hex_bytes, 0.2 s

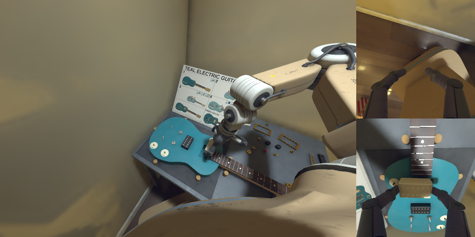R 155 490 263, -12 99 8, -55 0 -83, 64, tips 0 -41 146, 0 39 147. L -320 913 -165, 0 100 0, 22 0 98, 40, tips 0 28 146, 0 -28 147. Base. Head -20 49. Camera 1344, 0 75 66, 100 0 0

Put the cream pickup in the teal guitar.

77E87A8AD7EC7FF7869C9800800800800800800800800800800800800AED8008008008008008007FE7FF7FD800800
